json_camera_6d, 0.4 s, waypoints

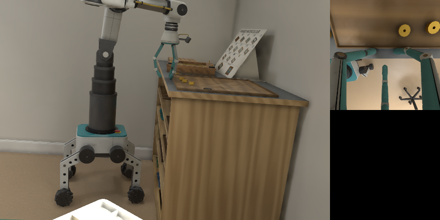R 9 -159 1516, -9 97 23, -45 17 -88, 49, tips 0 -32 200, 26 15 200, -26 15 199. Base. Camera 1016, 8 -97 -23
{"arm": {"position": [0.009, -0.159, 1.516], "rotation": [0.887, 0.182, -0.425, -0.453, 0.167, -0.876], "gripper": 0.049, "thumb": [0.000, -0.032, 0.200], "index": [0.026, 0.015, 0.200], "middle": [-0.026, 0.015, 0.199]}, "base": [0.000, 0.000, 0.000]}

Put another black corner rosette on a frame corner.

{"arm": {"position": [0.000, -0.178, 1.504], "rotation": [0.887, 0.182, -0.425, -0.454, 0.168, -0.875], "gripper": 0.052, "thumb": [0.000, -0.032, 0.199], "index": [0.028, 0.016, 0.199], "middle": [-0.027, 0.015, 0.199]}, "base": [0.000, 0.000, 0.000]}
